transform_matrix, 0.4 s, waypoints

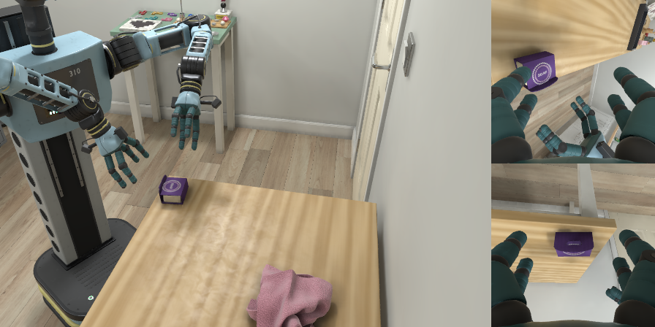R 373 24 90, 40 30 -86, -60 80 0, 102, tips 18 -59 131, 19 59 131, -19 58 131, -19 -59 131. L 451 149 162, 47 -63 -62, 37 -49 79, 90, tips 19 53 131, 19 -54 131, -19 -53 131, -19 52 132. Base. Camera 1266 -488 815, -55 60 -59, 74 68 0
right matrix: -0.688 -0.602 0.405 0.373 -0.521 0.798 0.301 0.024 -0.504 -0.003 -0.863 0.090; gripper: 0.102; thumb: 0.018 -0.059 0.131; index: 0.019 0.059 0.131; middle: -0.019 0.058 0.131; ring: -0.019 -0.059 0.131
left matrix: 0.802 0.373 0.467 0.451 0.598 -0.490 -0.635 0.149 -0.008 0.788 -0.615 0.162; gripper: 0.090; thumb: 0.019 0.053 0.131; index: 0.019 -0.054 0.131; middle: -0.019 -0.053 0.131; ring: -0.019 0.052 0.132
base: 0.000 0.000 0.000

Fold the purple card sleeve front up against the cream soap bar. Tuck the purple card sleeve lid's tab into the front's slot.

done
